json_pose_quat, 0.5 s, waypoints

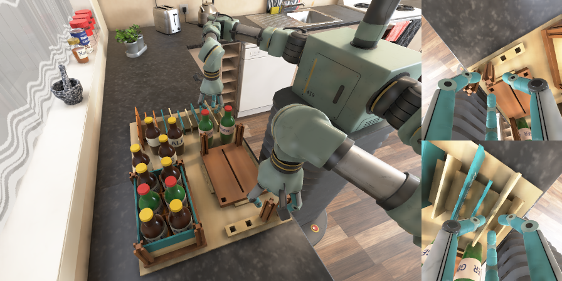R 382 -279 76, 0 -1 -100, -100 9 0, 28, tips 0 -22 146, 19 11 147, -19 11 147. L 436 209 146, 0 0 -100, 100 -8 0, 46, tips 0 31 147, 27 -16 146, -27 -16 147. Base. Camera 659 373 607, -26 -64 -72, -92 40 -2
{"right": {"position": [0.382, -0.279, 0.076], "rotation": [0.002, 0.675, -0.738, 0.002], "gripper": 0.028, "thumb": [0.000, -0.022, 0.146], "index": [0.019, 0.011, 0.147], "middle": [-0.019, 0.011, 0.147]}, "left": {"position": [0.436, 0.209, 0.146], "rotation": [0.000, -0.735, -0.678, 0.002], "gripper": 0.046, "thumb": [0.000, 0.031, 0.147], "index": [0.027, -0.016, 0.146], "middle": [-0.027, -0.016, 0.147]}, "base": [0.000, 0.000, 0.000]}

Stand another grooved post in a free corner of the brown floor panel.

{"right": {"thumb": [0.000, -0.022, 0.147]}, "left": {"position": [0.435, 0.208, 0.118], "rotation": [-0.001, -0.741, -0.672, -0.001]}}
